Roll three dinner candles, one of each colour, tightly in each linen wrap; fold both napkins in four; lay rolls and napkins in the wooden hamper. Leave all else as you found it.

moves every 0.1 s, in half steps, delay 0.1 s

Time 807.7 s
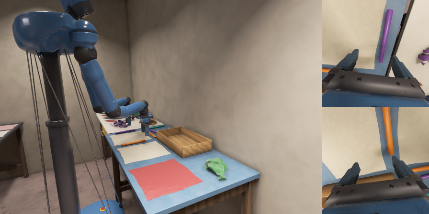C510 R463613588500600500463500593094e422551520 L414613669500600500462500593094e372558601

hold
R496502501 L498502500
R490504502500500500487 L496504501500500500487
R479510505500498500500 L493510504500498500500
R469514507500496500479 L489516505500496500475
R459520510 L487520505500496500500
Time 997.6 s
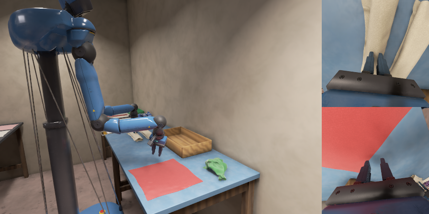C510 R488618503488594532406478527030e415559479 L435627640500600500591500542014e375558588

L491502496
L491502496
L491500496
L491502496
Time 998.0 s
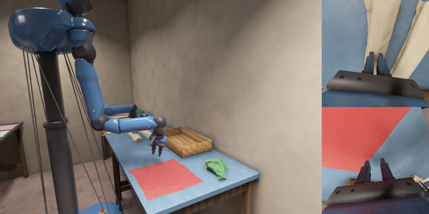C510 R488618503488594532406478527030e415559479 L433627640500600500591500542014e373559587

L491502496
L491502496
L491502496
L491502496
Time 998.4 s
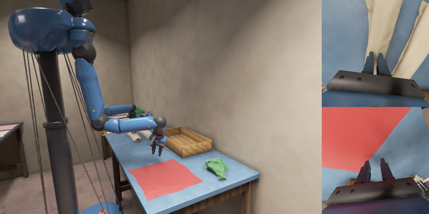C510 R488618503488594532406478527030e415559479 L431627639500600500591500542014e372559586

hold
hold
hold
hold
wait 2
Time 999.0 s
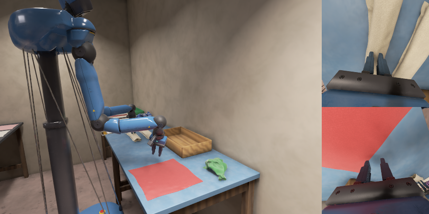C510 R488618503488594532406478527030e415559479 L430627639500600500591500542014e371559585

hold
hold
hold
hold
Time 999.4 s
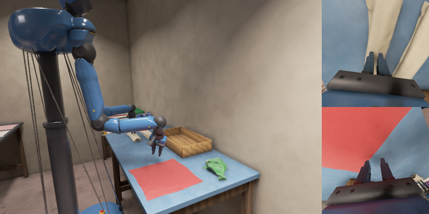C510 R488618503488594532406478527030e415559479 L430627638500600500591500542014e371559585

hold
L498500500
L493502497
L491502496
L491502496
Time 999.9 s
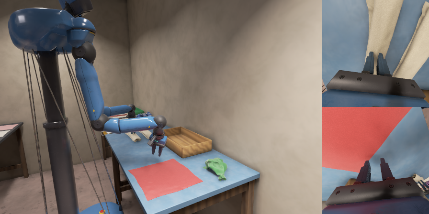C510 R488618503488594532406478527030e415559479 L430628638500600500591500542014e371559585

L491502496
L491502496
L491502496
L490502494
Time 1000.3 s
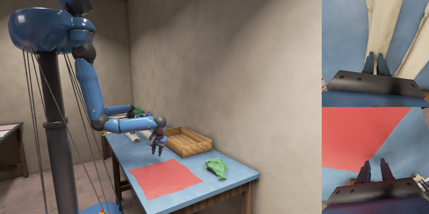C510 R488618503488594532406478527030e415559479 L428628638500600500591500542014e369559584

L490502494
L491502496
L489502496
L488502494
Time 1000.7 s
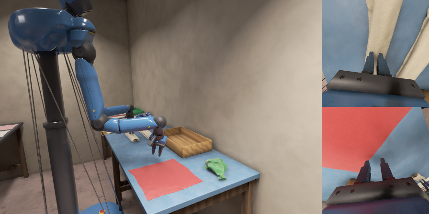C510 R488618503488594532406478527030e415559479 L426628637500600500591500542014e368559583

L490502494
L491502496
L491502496
L491502496
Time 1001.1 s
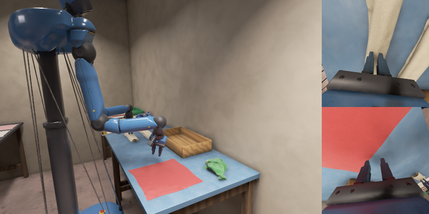C510 R488618503488594532406478527030e415559479 L424628636500600500591499542014e366559581

L491502496
hold
hold
hold
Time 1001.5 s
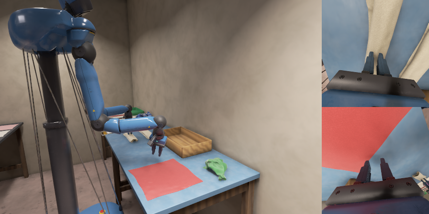C510 R488618503488594532406478527030e415559479 L423628635500600500591500542014e365559580

R498498500498498499500 L498498500
R498496499495494497500 L498492500
R495494495492488494500 L500482500
R492492492489482490500 L501474496
R489492488487480489500 L502470483
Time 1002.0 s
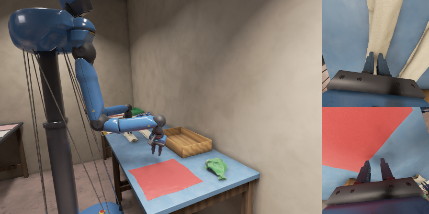C510 R487617503489595528404482523030e414559480 L423626635500600500591500542014e365560580

R485492487488478491500 L503472470500500500504
R480492486490478492500 L505476452
R478494485492480492497 L505482435500500500506
R477496483492480494500 L507486424
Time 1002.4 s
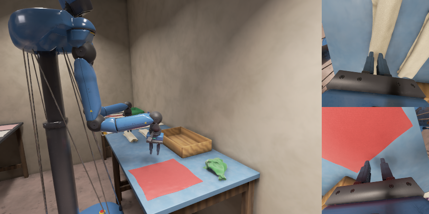C510 R484616500492598518401491509030e409559479 L424620629500600500591500542015e362560577

R476496483493480496500 L508486418500500500503
R476494483492480494500 L507488416
R475496481492482494500 L508488418
R476496483493482496500 L510488418498502500500
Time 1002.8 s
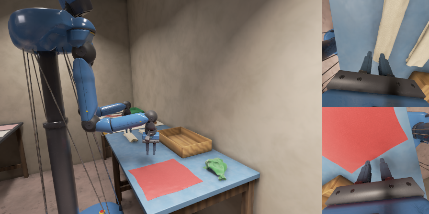C510 R479614496495599511400496494027e402560478 L425617611500600501591500542023e354559574

R476496483493482496500 L512490417498502500503
R476498485495482495500 L512494417
R474502486495482497500 L510498418
R472504486495484497500 L512500417
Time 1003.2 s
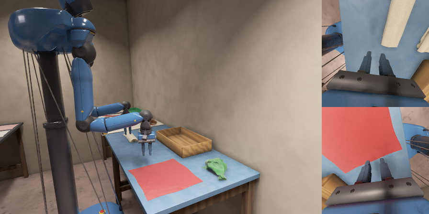C510 R473614493498600506402499480027e396559477 L427615593500600501591500541026e349558576

R472504486495484497500 L513504417
R472506486496484499500 L515506416
R473506488498484499500 L516506418
R475504489498486499500 L513506425
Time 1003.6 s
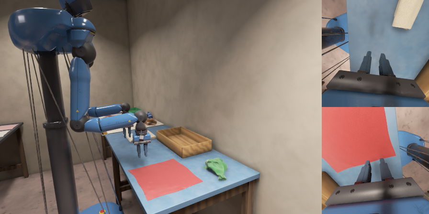C510 R467615490499600502405500468027e389558476 L430615575500600501591500541026e350559579

R477504491498488499500 L512504436
R484504493498492499500 L508504455
R491502496498496500500 L506502472
R496500499500498500500 L503500487
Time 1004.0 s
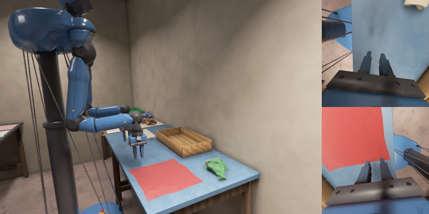C510 R462616488500600500409500459027e383557475 L432616561500600501591500541026e355559581

hold
hold
hold
hold
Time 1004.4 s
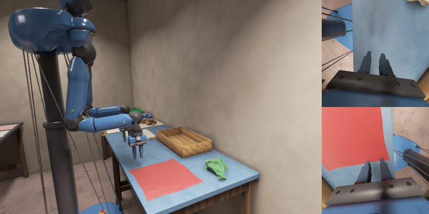C510 R462616488500600500409500458027e383557475 L432616559500600500591500541026e356559581

hold
B500495500
B499487500
B499477500
B499469500
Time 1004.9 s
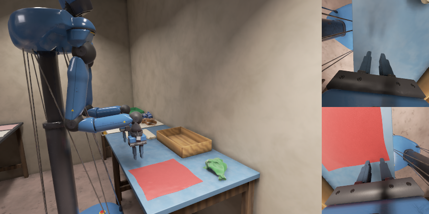C510 R462616486500600500409500459027e383557473 L433616558500600500591500541026e356559578

B499461500
B498456500
B498452500
B498450500
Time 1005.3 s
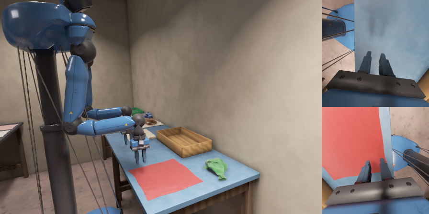C510 R468616470500600500409500459027e389557458 L439616542500600500591500541026e362559563

B498449500
B498451500
B498454500
R500500500 B498458500
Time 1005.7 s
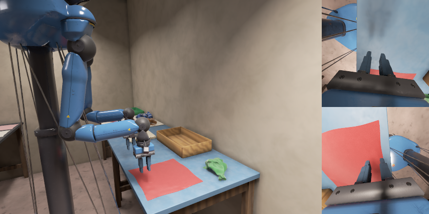C510 R476616449500600500409500459027e397557437 L446616521500600500591500541026e370559542

B498464500
B499471500
B499480500
B500490500
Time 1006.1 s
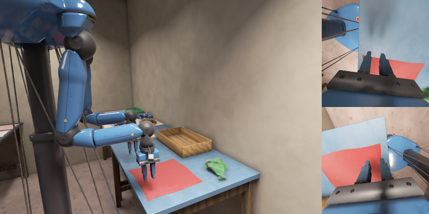C510 R481616433500600501409500459027e402557422 L452616505500600501591500541026e375559527

hold
hold
hold
hold
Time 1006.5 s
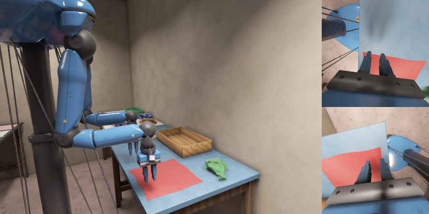C510 R482616431500600500409500459027e403557419 L453616503500600500591500541026e376559525

hold
hold
hold
hold
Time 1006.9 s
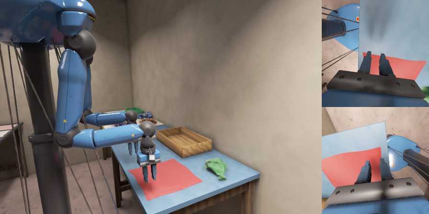C510 R482616431500600500409500459027e403557419 L453616503500600500591500541026e376559525

hold
R500504500 L499504496
R500510498 L499510488
R501520494500498500500 L499518478500498500500
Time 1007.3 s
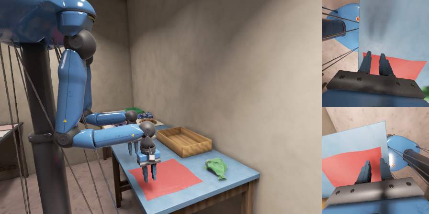C510 R482616432500600500409500459027e403557419 L453617503500600500591500541026e376559525

R501528494 L499526469500496500500
R501532494500498500500 L498532466
R501532494 L498534466500498498500
R501534494500498500500 L498534466498496499500
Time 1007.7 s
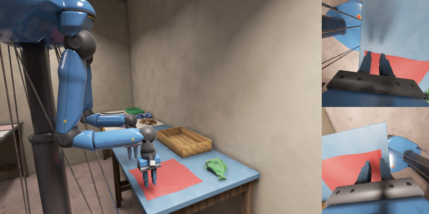C510 R482622430500600500410500457027e403557420 L452622497500600501591500542026e378559525

R501536494500498500500 L497536470
R501538496 L497538480
R501538498500498498500 L499538488
R500530500 L501528496
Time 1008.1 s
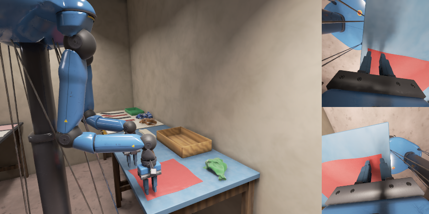C510 R482630429500600500410500456027e404557420 L452630491500600500590500544026e380559524

R500518500 L500518500
R500508500
L500502500
hold
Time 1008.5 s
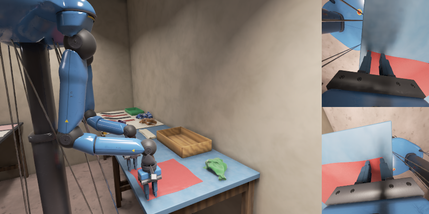C510 R483635429501600500410501456027e405557421 L452635490500600500590500544026e381559524

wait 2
R500502500 L500500500
R500504500 L500502500
R500504500 L500504500
R500504500500500500494 L500502500500498500496
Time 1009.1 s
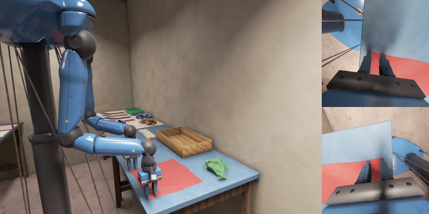C510 R482635429501600500410501456027e405557421 L452635490500600500590500544026e381559524

R502506501 L500502502
R505506503 L505504503500500500494
R505506503 L507504503500500500494
R505506503500500500494 L507504503
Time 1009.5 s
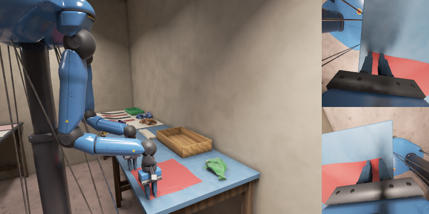C510 R483636429501600500410501456022e406557421 L452636490500600499590500545020e382559523

R507506503 L505504503500500502494
R507506503500500500494 L505504505
R507506503 L505504505502500500497
R507506504500500500497 L507504503
